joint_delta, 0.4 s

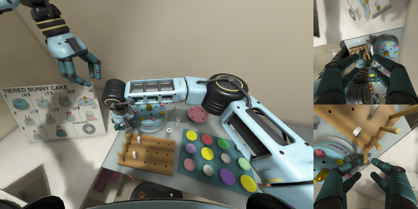R joints 92 -5 -92 87 -97 83 152, 395 141 148, 15 9 -98, -50 87 0, 22, tips 19 -18 131, 19 20 131, -19 19 131, -19 -19 131. L joints 144 47 -126 92 -46 96 10, 444 233 362, -8 -16 -98, 89 -46 0, 29, tips 19 23 131, 19 -22 131, -19 -22 131, -19 23 131. Torso joints 681. Base. Camera 132 1 579, 66 -1 -75, -1 -100 0

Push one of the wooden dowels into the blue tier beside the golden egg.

R492500491502492491504487t500508500i500494500m500492500r500508500 L500500500500500500500501t500500500i500500501m500500501r500500500 B500500500
